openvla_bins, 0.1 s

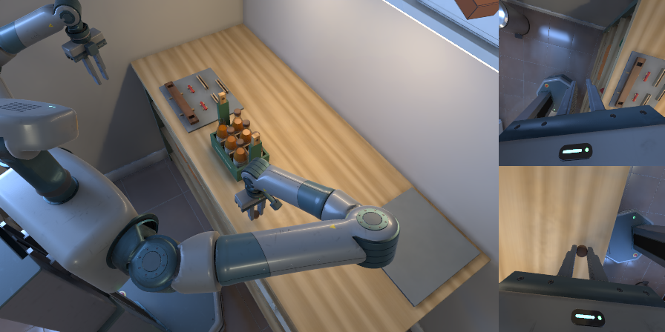R 21 164 1068, 0 56 83, -85 44 -29, 26. L -548 -325 1149, -1 56 83, 59 -67 46, 24. Base. Camera 1034, 0 -56 -83

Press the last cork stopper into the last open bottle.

121 112 124 128 128 128 1 128 128 128 128 128 128 47 128 128 128
